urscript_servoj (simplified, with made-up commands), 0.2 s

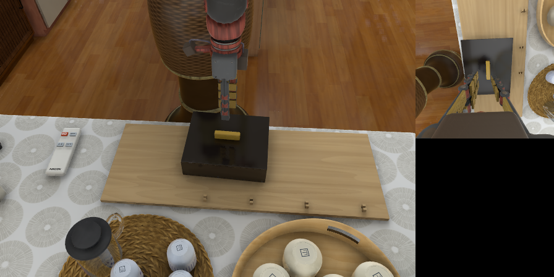R joints 4 17 36 95 0 30 -75, 561 -33 177, 1 0 -100, 94 -33 1, 33. Torso joints 264. Camera 1173 -175 792, -64 9 -76, 19 98 -4
servoj([0.0649, 0.3031, 0.6348, 1.6554, 0.0059, 0.5297, -1.3016])
rq_move(191)
set_torso([0.264])

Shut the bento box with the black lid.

servoj([0.0662, 0.2152, 0.6291, 1.7274, 0.0055, 0.5600, -1.3022])
rq_move(139)
